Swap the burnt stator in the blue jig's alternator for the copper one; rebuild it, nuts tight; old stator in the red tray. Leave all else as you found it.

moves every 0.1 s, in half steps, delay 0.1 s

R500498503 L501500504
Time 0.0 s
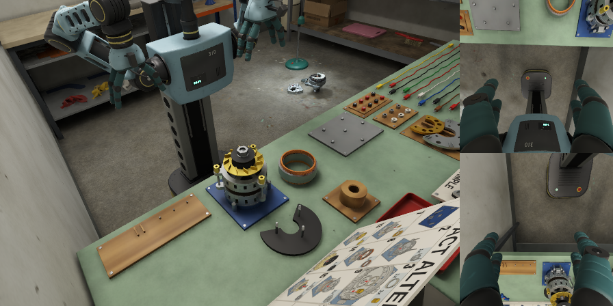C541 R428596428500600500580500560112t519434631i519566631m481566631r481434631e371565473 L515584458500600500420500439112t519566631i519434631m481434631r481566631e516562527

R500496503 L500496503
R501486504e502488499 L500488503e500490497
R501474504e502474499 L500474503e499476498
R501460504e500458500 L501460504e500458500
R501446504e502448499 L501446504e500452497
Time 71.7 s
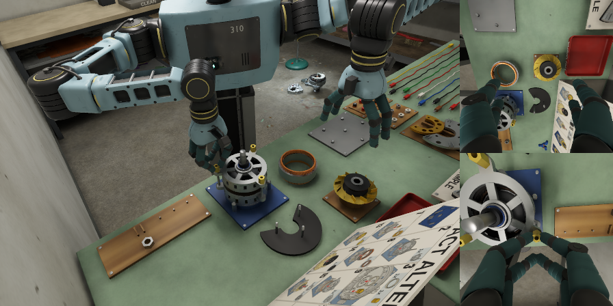C541 R478623381500600501430500429006t518490630i519512630m481505627r481496627e401571388 L558598377500600500559500419110t519563631i519437631m481437631r481563632e606547437

R490496477500340500500
R495496476499340498500
R500496477499340498500
R506498478499340498500e509492496
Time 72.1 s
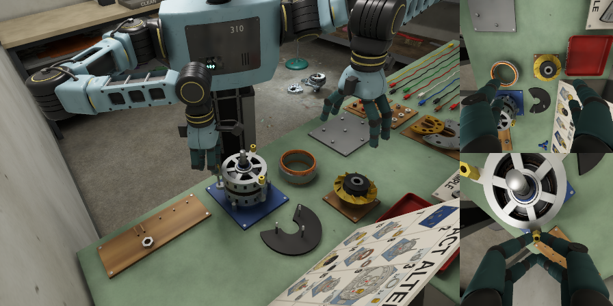C541 R476623377500600500510500400006t518490630i519512630m481505627r481496627e401571388 L558598377500600500559500419110t519563631i519437631m481437631r481563632e606547437

R513496480500340500500
R517496482500338500500
R519496488500348500500
R515496493500388500500
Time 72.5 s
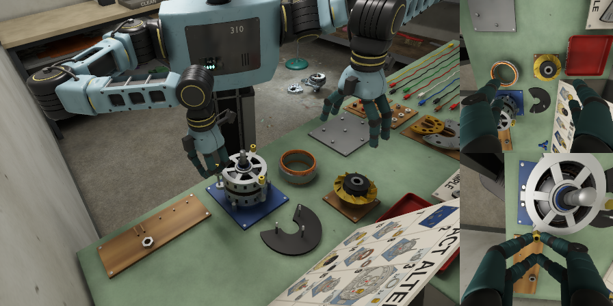C541 R478623374500600500583500444006t518490630i519512630m481505627r481496627e404570387 L558598377500600500559500419110t519563631i519437631m481437631r481563632e606547437

hold
hold
hold
Rt501525485i499463472m500471478r500529478
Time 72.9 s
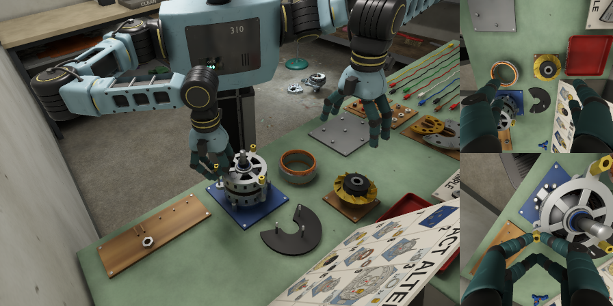C541 R480623373500600500598500479006t518490630i519512630m481505627r481496627e405570387 L558598377500600500559500419110t519563631i519437631m481437631r481563632e606547437

R500498503500498500500t501520489i499469480m500477485r500522485
Rt501514494i499477488m500485492r500515492
Ri498478488m500486492r500514492
Rt500511495i499482491m500489494r500511494
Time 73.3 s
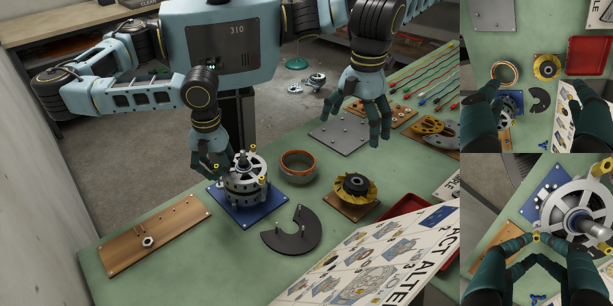C541 R480623373500600500598500480007t518489630i519512630m481506628r481495628e405570387 L558598377500600500559500419110t519563631i519437631m481437631r481563632e606547437

R498498501500504500500t500504498i500494498m500496498r500504498
R498498501500508500500t500499500i500501500m500501500r500499500
R497498502500512500500t500498500i500503500m500503500r500497500
R495498504500520500500t500496500i500505500m500504500r500496500
R489498506500558500500t500492500i500508500m500509502r500490502
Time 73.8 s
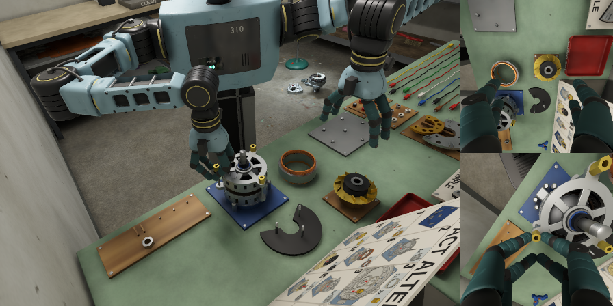C541 R480622373499600500597500476012t518486631i519514631m481509628r481493628e405570387 L558598377500600500559500419110t519563631i519437631m481437631r481563632e606547437

R485500509500600500500i500506500m500510502r500489502e484492505
R481500515500636500500t500496500m500509502r500490502e480494507
R482500519499652498500
R485498524499658498500r500496501
